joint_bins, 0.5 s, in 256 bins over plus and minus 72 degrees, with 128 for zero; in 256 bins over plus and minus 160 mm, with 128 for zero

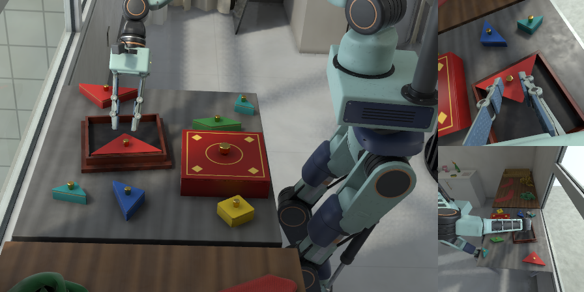R joints 42 77 60 83 -28 49 98, 598 94 98, 0 60 -80, 100 -1 -1, 34. Torso joints 390. Camera 366 1418 943, 0 -83 -56, -100 -5 7

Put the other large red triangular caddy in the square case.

149 125 126 131 133 115 137 78 128
